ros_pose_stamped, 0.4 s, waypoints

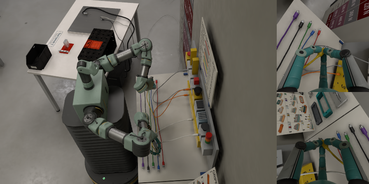R 411 -333 963, 33 -66 -68, -31 60 -73, 9, tips 0 -10 143, 12 5 144, -13 5 145. L 409 248 945, 32 66 -68, 31 61 73, 9, tips 0 10 143, 13 -5 144, -13 -5 145. Base. Camera 447 -1100 2553, -7 62 -78, 99 -2 -11
right_pose: {position: {x: 0.4105, y: -0.3333, z: 0.9633}, orientation: {x: -0.214, y: 0.891, z: -0.390, w: 0.090}}
right_gripper: {position: 0.0087}
right_thumb: {thumb_x: 0.0000, thumb_y: -0.0096, thumb_z: 0.1432}
right_index: {index_x: 0.0125, index_y: 0.0054, index_z: 0.1443}
right_middle: {middle_x: -0.0130, middle_y: 0.0051, middle_z: 0.1448}
left_pose: {position: {x: 0.4090, y: 0.2475, z: 0.9446}, orientation: {x: 0.210, y: 0.893, z: 0.389, w: 0.088}}
left_gripper: {position: 0.0089}
left_thumb: {thumb_x: 0.0000, thumb_y: 0.0096, thumb_z: 0.1427}
left_index: {index_x: 0.0129, index_y: -0.0049, index_z: 0.1443}
left_middle: {middle_x: -0.0132, middle_y: -0.0046, middle_z: 0.1447}
base: {forward: 0.0000, left: 0.0000, turn_left: 0.000}

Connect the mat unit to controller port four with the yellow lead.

right_pose: {position: {x: 0.4446, y: -0.2942, z: 1.0113}, orientation: {x: -0.365, y: 0.843, z: -0.364, w: 0.154}}
right_gripper: {position: 0.0000}
right_thumb: {thumb_x: 0.0000, thumb_y: -0.0096, thumb_z: 0.1422}
right_index: {index_x: -0.0034, index_y: 0.0030, index_z: 0.1363}
right_middle: {middle_x: 0.0050, middle_y: 0.0021, middle_z: 0.1358}
left_pose: {position: {x: 0.4422, y: 0.1934, z: 0.9647}, orientation: {x: 0.361, y: 0.846, z: 0.362, w: 0.150}}
left_gripper: {position: 0.0000}
left_thumb: {thumb_x: 0.0000, thumb_y: 0.0052, thumb_z: 0.1398}
left_index: {index_x: -0.0005, index_y: 0.0003, index_z: 0.1373}
left_middle: {middle_x: 0.0011, middle_y: 0.0006, middle_z: 0.1368}
base: {forward: 0.0001, left: 0.0000, turn_left: 0.000}
